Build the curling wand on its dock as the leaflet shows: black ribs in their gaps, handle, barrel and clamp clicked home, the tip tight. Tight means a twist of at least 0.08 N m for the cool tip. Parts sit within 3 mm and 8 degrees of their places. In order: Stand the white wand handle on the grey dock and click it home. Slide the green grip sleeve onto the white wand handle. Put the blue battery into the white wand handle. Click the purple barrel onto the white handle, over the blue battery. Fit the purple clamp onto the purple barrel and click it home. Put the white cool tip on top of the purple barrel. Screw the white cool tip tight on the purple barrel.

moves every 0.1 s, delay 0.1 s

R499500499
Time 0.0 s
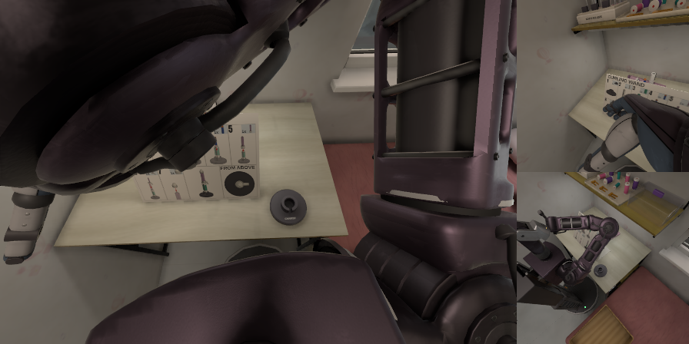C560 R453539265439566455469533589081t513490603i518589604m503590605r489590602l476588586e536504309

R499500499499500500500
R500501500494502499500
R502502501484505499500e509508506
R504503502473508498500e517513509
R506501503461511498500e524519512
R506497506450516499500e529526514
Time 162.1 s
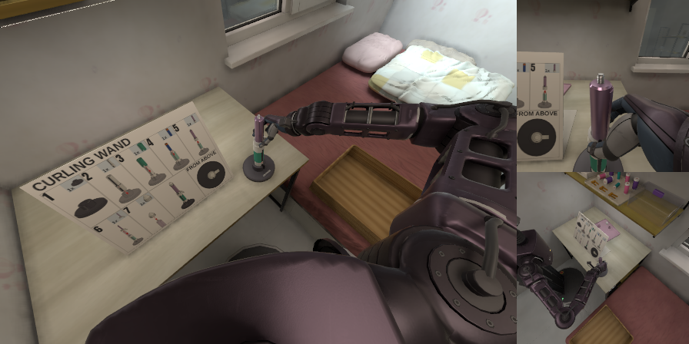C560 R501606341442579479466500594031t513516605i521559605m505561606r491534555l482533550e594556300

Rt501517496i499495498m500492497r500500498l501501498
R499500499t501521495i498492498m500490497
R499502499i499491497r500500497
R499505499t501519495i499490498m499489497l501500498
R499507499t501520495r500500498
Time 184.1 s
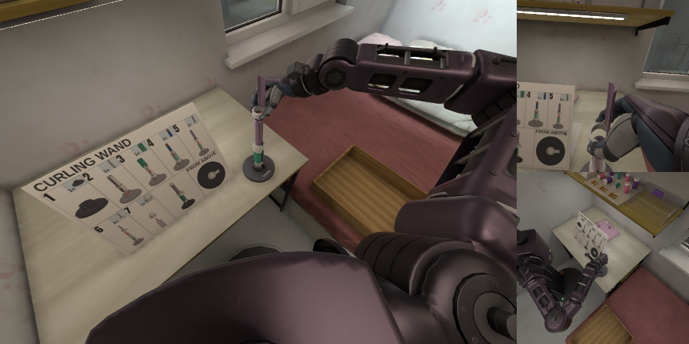C560 R501579341447581475458500591028t513517604i520557605m505559605r491535547l482535543e594540300

R499511499
R499515499e499503501
R499519500e498504502
R499523500
R499526499
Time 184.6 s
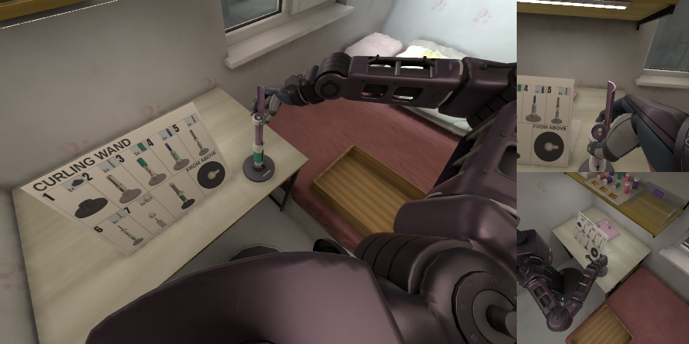C560 R501586341447581475458500591028t513517604i520557605m505559605r491535547l482535543e593542301

R499527499
R499527499t502516497r500501499
R499527499
R499526499
R499523499
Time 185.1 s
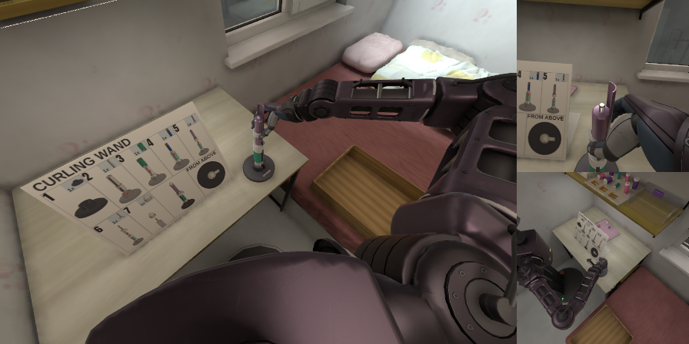C560 R501598341447581475458500591028t513517605i520557605m505558605r492536547l482535543e592547302

R499519499
R499514499
R499508500
R499503500
R499501499
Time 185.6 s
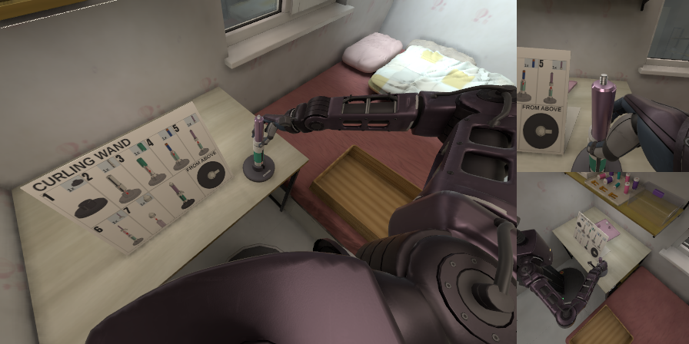C560 R501607341447581475458500591028t514517605i520557605m505558605r492536547l482535543e591551303

hold
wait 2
Rt501508499i499496499m500496499
Rt499500500i500499500m500499500
Rt500498500i500502500m500502500
Rt500496500i500504500m500504500
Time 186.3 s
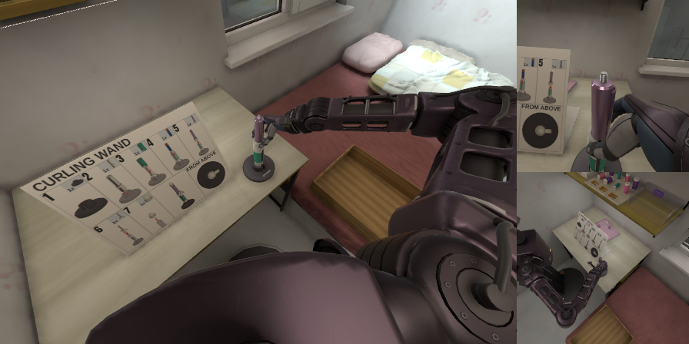C560 R501607341447581475458500591030t513515605i520557606m505559605r492536547l482535543e591551303

Rt500495500i500510500m500508500r500500501l500500501
Ri500508500r500498505l501498502
Rt500499500m500504500r500499504l500499504
Rt500501500i500501500r500498504l500499503
Rr500499504l500501503
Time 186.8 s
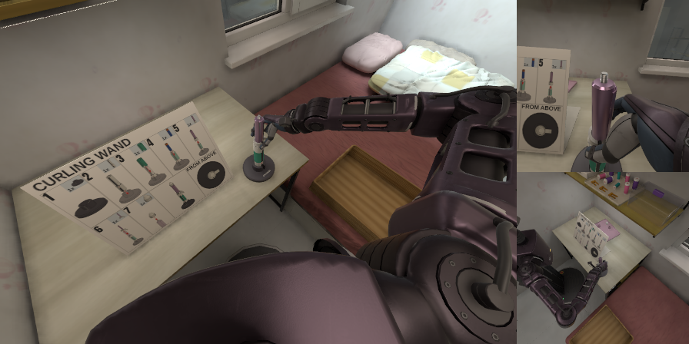C560 R501607341447581475458500591043t513511605i520566606m505566605r492534551l482533546e591551303

R500500499499499500500r500499504l500500503e499493502
R500498499498498501500t499501500r500501503l501499503e499492502
R500495500497498501500r500500502
R499493500497499501500r500500501l500500501
R499493499498499500500
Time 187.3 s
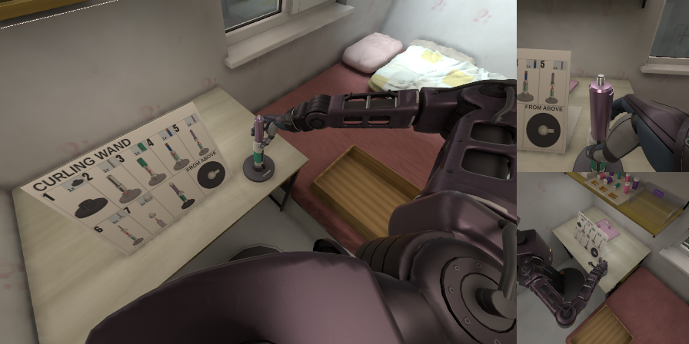C560 R501606341446579472456503590041t512512605i520566606m505566605r492534555l482533550e591549303

R499495499499499500500
hold
hold
hold
Rt500505500i500494500m500495500
hold
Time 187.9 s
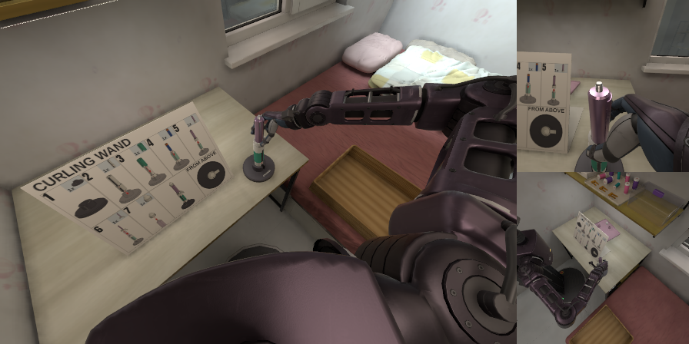C560 R501604341446579470456504589041t512512605i520566606m505566605r492534555l482533550e591548303

Rt500506500i500494500m500495500
Rt500505500i500494500m500495500
Rt500505500i500494500m500495500
Rt500505500i500494500m500494500
Rt500500499i500494500m500500499
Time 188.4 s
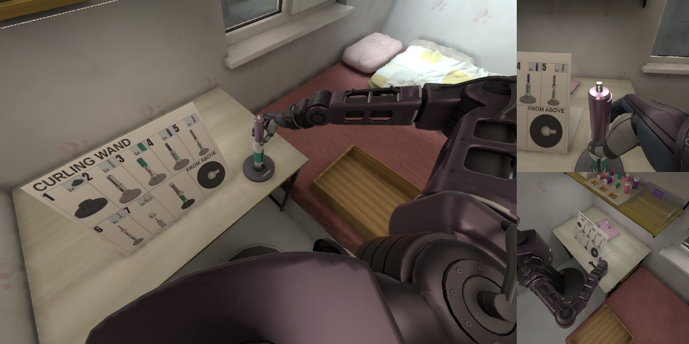C560 R501604341446579470456504589026t513519605i520556606m505560606r492534555l482533550e591548303

Ri500494499
Ri500494499
Rt500504499i500498499m500497499
Rt500509499i499496499m500495499r500500498l501500499
Ri499497499l501500498
Rt500508499i499496499r500500497
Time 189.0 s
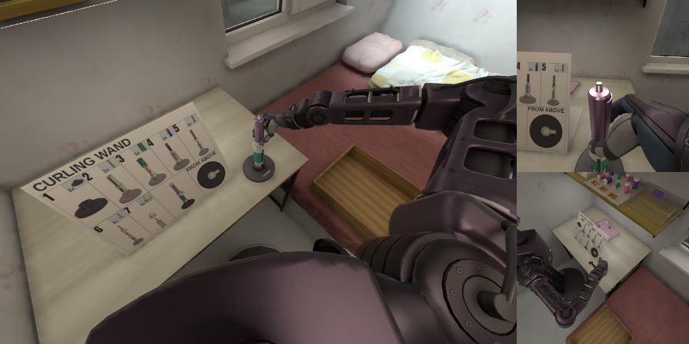C560 R501604341446579470456504589022t513521604i520552606m505559605r492534554l482533549e591548303

Rt500509498i499495498m500495499l500500498
Rt500509498i499494498r500500498l500500498
Rr500500498
R500501499r500500498l501500498
R500503499r500500498
R500505499
R499508499t499510497m499494498r500500498l500500498
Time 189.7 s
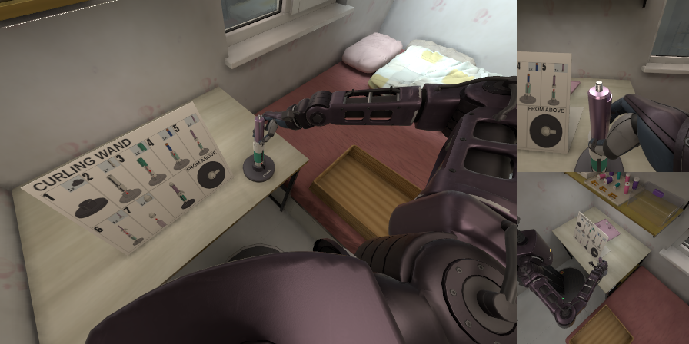C560 R501605341446579470456504589021t514521604i520552605m506559605r492533550l483533545e591548304

R499510499t499512497i499493498
R499511499t498513497m499493498r500501498
R499513499499500499500t499513497l500501499
R499514499
R499515499r499501499
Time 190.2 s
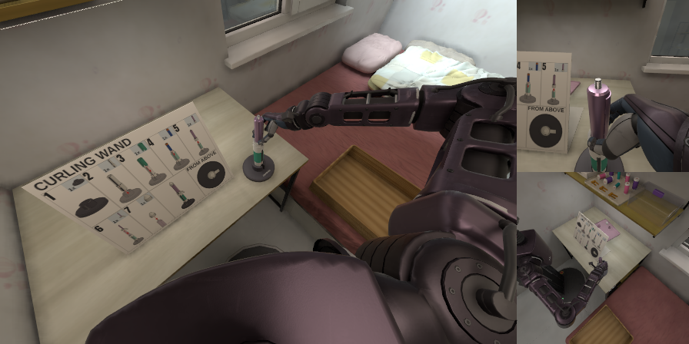C560 R501605342446578470455503589021t517522604i521552605m505558605r492534548l482534543e590549305

hold
hold
hold
hold
R499514499
hold
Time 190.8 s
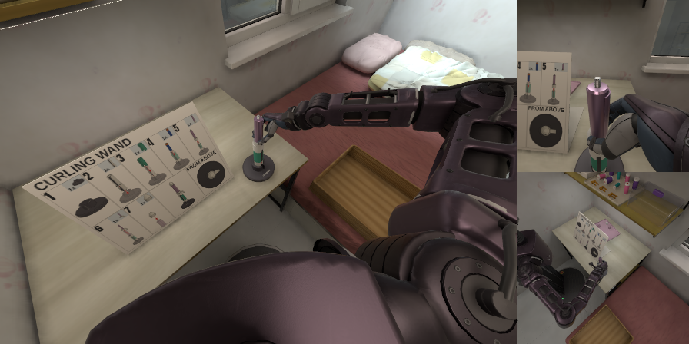C560 R501606342445578470455503589020t518522603i521552605m505558605r491535547l482534543e590549305

hold
R498511499
R498507499
R498504499
R499501499
R499499499
R499498499
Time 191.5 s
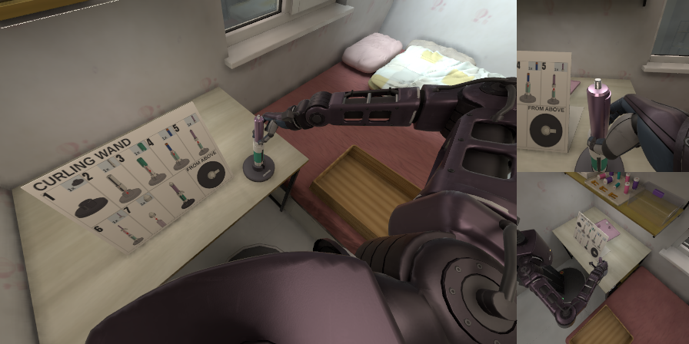C560 R501605341446579469455504589021t516522604i521552605m505558605r491535547l482534543e591548304

hold
Rt499511498i498494498m501494499r500501499l500501500
Rt499509499i499495499m501495499
Rt500509498
Ri499495498r500501500
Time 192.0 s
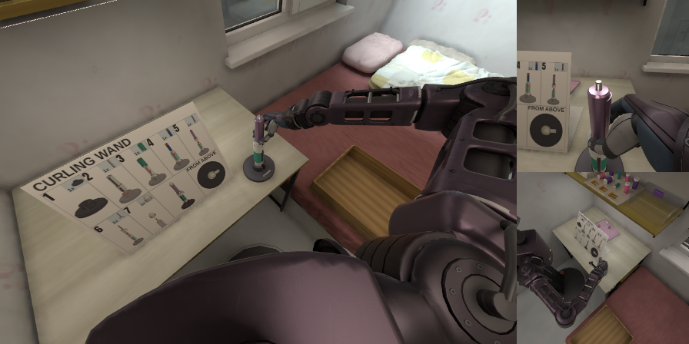C560 R501605341447579469455504589021t516522604i520552606m505559605r491536547l482535543e591548303

Rt500504499i499497499m500497499
Rt499500500i499500500m499500500r500499500
Rt500498500i500502500m500502500r500499500
Rt500496500i500504500m500504500
Rt499489500i500515499m500510500r500500501l500500501
Rt498489500r500498503l501498503
Rt498494500i500510500m500504500r500499505l500499503
Rt498499500i500502500l501498505
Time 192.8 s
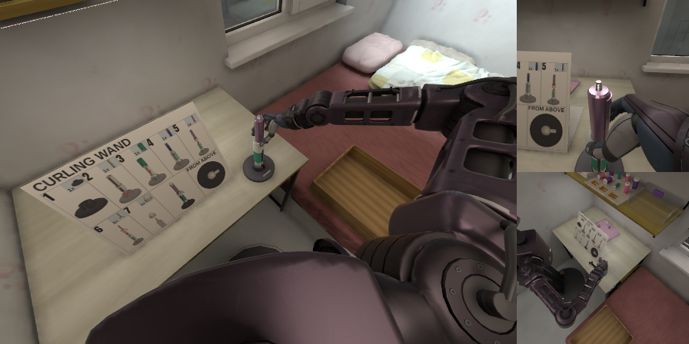C560 R501605341447579470455504589043t514511605i520566605m505569606r492534549l482534545e591548303

R499502499501501500500m500498500r500500502
R499505499503503501500r500500502l500499503e503502498
R499505498504503502500e503503498
Rr500500502l500500501
Rr500500502
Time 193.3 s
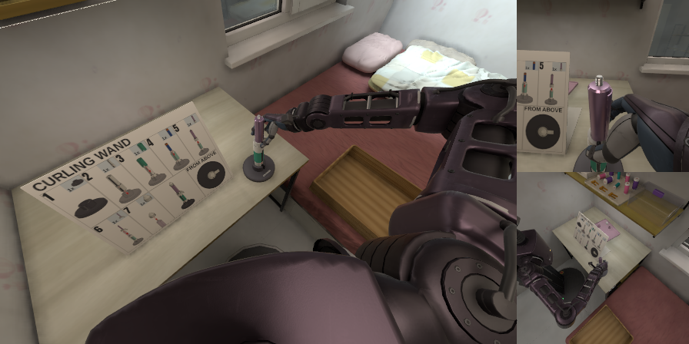C560 R501606341445579473458501591042t513512605i520567605m505567606r492534553l482533549e591549303

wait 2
Rr500500501
Rt500505500i500495500m500494500
hold
Rt500505500i500495500m500494500
Rt500504500i500494500m500494500
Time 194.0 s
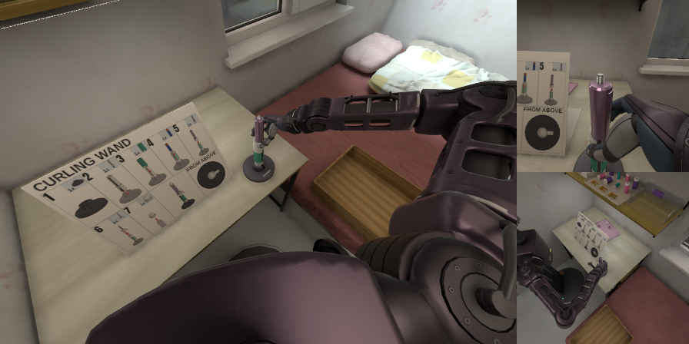C560 R501606341444579474458500591034t513515605i520563606m505562606r492534555l482533550e592549303

Rt500499500i500494500m500494500
Ri500494500m500499500
Rt500501500i500498500m500498499
Rt500509499i499497499m500496498r500500499
Rt501516497i499495498m500493497r500500497l500500498
Rt501514497m500493498l501500498
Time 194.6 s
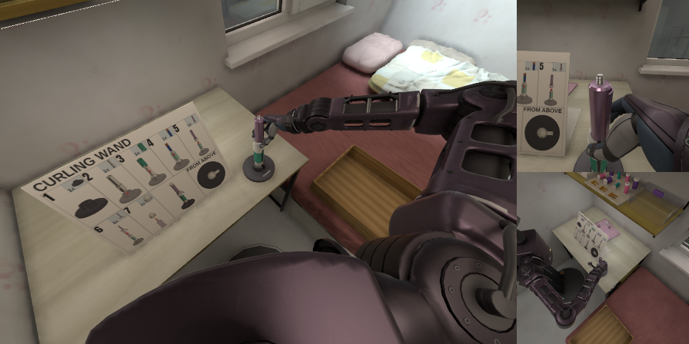C560 R501606341444579474458500591031t513515605i520558606m505559606r492534555l482533550e592549303

Rt501514497i499494498m500493498
Rt501513498i499494499r500500498l501501498
Rr500500498
Rr500500498l500500498
hold
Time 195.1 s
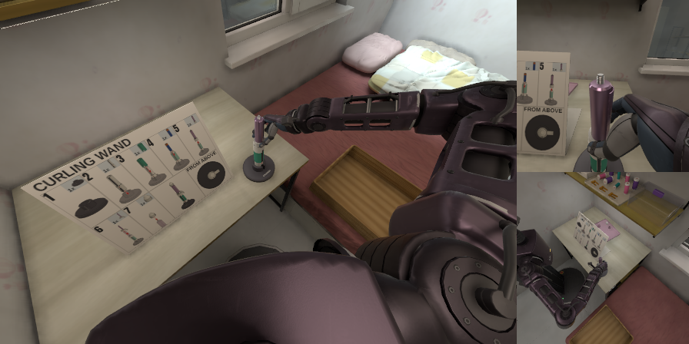C560 R501606341444579474458500591029t513517605i520558605m505559605r492534551l483534546e592549303

Rr500500498l500500498
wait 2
Rt500513497r500501498l500501499
R499499499
R499498499
hold
R499498499r500501499l500501499
hold
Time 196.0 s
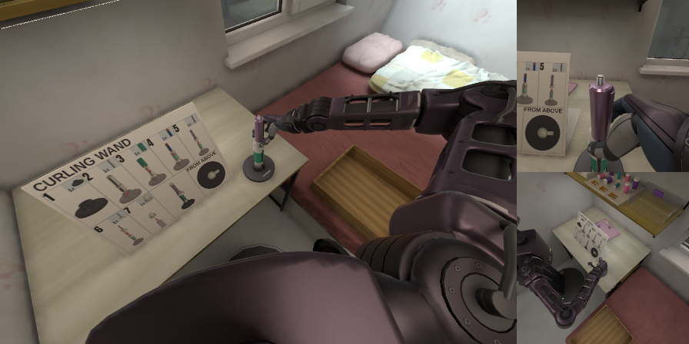C560 R501606341444579474458500591029t513517605i520558606m505559606r492534548l482534544e592549303

hold
hold
hold
R499495500
R499490499
R499482499
